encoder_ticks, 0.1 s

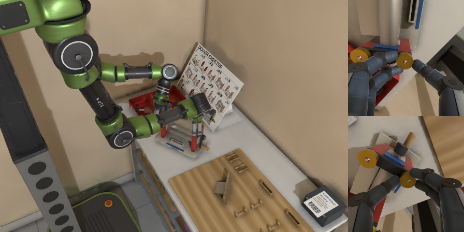R joints 3 8 84 37 -75 110, 547 -181 152, 1 0 -100, -47 -88 0, 19, tips 0 -18 145, 12 14 145, -12 21 147. L joints -25 19 68 33 -111 57, 466 -20 149, -1 0 -100, -90 -44 1, 16, tips 0 18 144, 12 -21 146, -12 -11 145. Torso joints 830. Base. Camera -94 -996 1223, 39 61 -69, 84 -55 0
2082,2135,3001,2469,1195,3303,19,0,-18,145,12,14,145,-12,21,147,1762,2260,2826,2419,780,2696,16,0,18,144,12,-21,146,-12,-11,145,830,0,0,2048

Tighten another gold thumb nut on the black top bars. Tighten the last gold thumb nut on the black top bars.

2081,2131,3020,2464,1179,3317,27,0,-22,145,12,21,145,-12,25,147,1760,2263,2839,2423,770,2702,25,0,22,144,12,-26,146,-12,-19,145,830,0,0,2048
